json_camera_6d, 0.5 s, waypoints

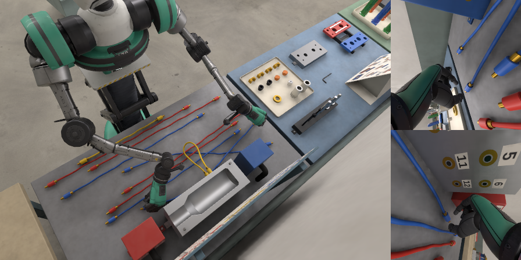R -197 309 981, -70 52 49, 37 85 -38, 14, tips 15 26 125, 16 68 125, 6 43 74, -10 40 66, -22 39 59. L 322 -56 1220, 38 -6 92, -72 -64 26, 14, tips 15 -26 124, 16 -68 126, 7 -43 74, -10 -40 66, -21 -39 59. Base. Camera 1068, 10 -45 -89
{"right": {"position": [-0.197, 0.309, 0.981], "rotation": [0.612, 0.090, 0.786, 0.367, 0.847, -0.383], "gripper": 0.014, "thumb": [0.015, 0.026, 0.125], "index": [0.016, 0.068, 0.125], "middle": [0.006, 0.043, 0.074], "ring": [-0.010, 0.040, 0.066], "little": [-0.022, 0.039, 0.059]}, "left": {"position": [0.322, -0.056, 1.220], "rotation": [-0.577, 0.762, 0.294, -0.721, -0.644, 0.256], "gripper": 0.014, "thumb": [0.015, -0.026, 0.124], "index": [0.016, -0.068, 0.126], "middle": [0.007, -0.043, 0.074], "ring": [-0.010, -0.040, 0.066], "little": [-0.021, -0.039, 0.059]}, "base": [0.000, 0.000, 0.000]}

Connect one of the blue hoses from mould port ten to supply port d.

{"right": {"position": [-0.197, 0.323, 1.004], "rotation": [0.624, 0.112, 0.774, 0.342, 0.851, -0.399], "gripper": 0.015, "thumb": [0.015, 0.026, 0.124], "index": [0.015, 0.067, 0.125], "middle": [0.006, 0.044, 0.074], "ring": [-0.010, 0.040, 0.066], "little": [-0.022, 0.040, 0.059]}, "left": {"position": [0.311, -0.038, 1.250], "rotation": [-0.586, 0.753, 0.300, -0.707, -0.656, 0.265], "gripper": 0.014, "thumb": [0.015, -0.026, 0.124], "index": [0.015, -0.067, 0.126], "middle": [0.007, -0.043, 0.074], "ring": [-0.010, -0.040, 0.066], "little": [-0.021, -0.039, 0.058]}, "base": [0.000, 0.000, 0.000]}
